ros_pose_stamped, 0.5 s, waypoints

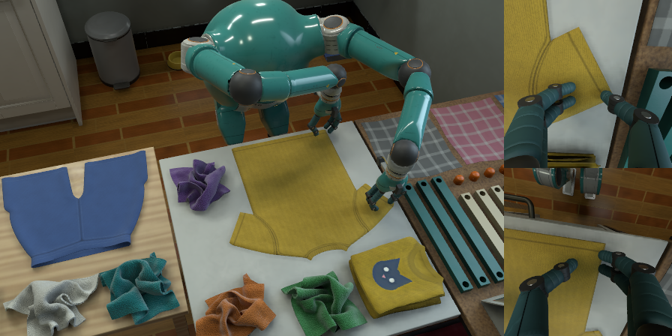R 341 124 819, 0 -1 -100, -19 98 0, 30, tips 0 -24 145, 12 23 146, -12 23 146. L 649 200 798, -1 0 -100, 1 100 0, 36, tips 0 27 146, 12 -26 147, -12 -26 146. Base. Camera 1294 -433 1993, -58 19 -79, 29 96 2
right_pose: {position: {x: 0.3408, y: 0.1244, z: 0.8187}, orientation: {x: 0.097, y: -0.995, z: 0.003, w: 0.002}}
right_gripper: {position: 0.0296}
right_thumb: {thumb_x: 0.0000, thumb_y: -0.0239, thumb_z: 0.1454}
right_index: {index_x: 0.0115, index_y: 0.0228, index_z: 0.1464}
right_middle: {middle_x: -0.0115, middle_y: 0.0228, middle_z: 0.1464}
left_pose: {position: {x: 0.6486, y: 0.2003, z: 0.7985}, orientation: {x: -0.004, y: -1.000, z: 0.000, w: 0.003}}
left_gripper: {position: 0.0361}
left_thumb: {thumb_x: 0.0000, thumb_y: 0.0273, thumb_z: 0.1456}
left_index: {index_x: 0.0115, index_y: -0.0259, index_z: 0.1465}
left_middle: {middle_x: -0.0115, middle_y: -0.0259, middle_z: 0.1465}
base: {forward: 0.0000, left: 0.0000, turn_left: 0.000}

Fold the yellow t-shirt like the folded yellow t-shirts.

right_pose: {position: {x: 0.3407, y: 0.1244, z: 0.8188}, orientation: {x: 0.098, y: -0.995, z: 0.003, w: 0.002}}
right_gripper: {position: 0.0297}
right_thumb: {thumb_x: 0.0000, thumb_y: -0.0238, thumb_z: 0.1451}
right_index: {index_x: 0.0115, index_y: 0.0230, index_z: 0.1464}
right_middle: {middle_x: -0.0115, middle_y: 0.0230, middle_z: 0.1464}
left_pose: {position: {x: 0.6481, y: 0.1992, z: 0.7941}, orientation: {x: -0.004, y: -1.000, z: 0.001, w: 0.002}}
left_gripper: {position: 0.0111}
left_thumb: {thumb_x: 0.0000, thumb_y: 0.0100, thumb_z: 0.1394}
left_index: {index_x: 0.0115, index_y: -0.0130, index_z: 0.1429}
left_middle: {middle_x: -0.0115, middle_y: -0.0131, middle_z: 0.1428}
base: {forward: 0.0001, left: 0.0001, turn_left: 0.000}
